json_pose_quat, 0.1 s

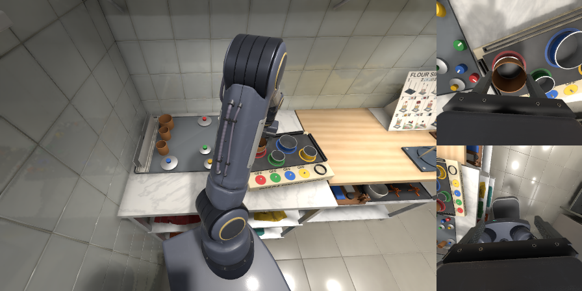R 369 -79 463, 0 0 -100, 0 -100 0, 110. L 346 457 117, 0 0 -100, 79 -61 0, 72. Base. Head 68 52. Camera 0 71 717, 23 57 -79, 93 -37 0
{"right": {"position": [0.369, -0.079, 0.463], "rotation": [0.000, 1.000, 0.000, -0.001], "gripper": 0.110}, "left": {"position": [0.346, 0.457, 0.117], "rotation": [0.000, 0.898, 0.441, -0.001], "gripper": 0.072}, "base": [0.000, 0.000, 0.000], "head": [1.186, 0.909]}

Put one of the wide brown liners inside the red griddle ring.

{"left": {"position": [0.346, 0.457, 0.112], "gripper": 0.070}, "head": [1.184, 0.908]}
